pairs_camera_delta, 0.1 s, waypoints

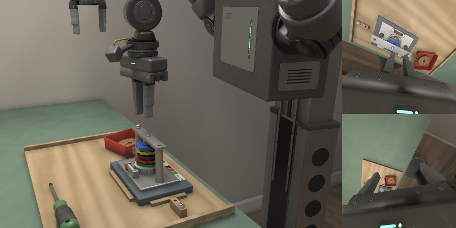R -258 -270 1089, 0 96 30, 49 -26 83, 110. L -61 -8 756, -1 95 30, -65 -23 72, 23. Camera 1239, 0 -95 -30

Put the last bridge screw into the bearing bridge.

R: position x=+1 y=+0 z=-2 rotation rx=+0.1 ry=+0.0 rz=+0.0 | L: position x=+53 y=+47 z=-94 rotation rx=+0.5 ry=-21.6 rz=-6.9
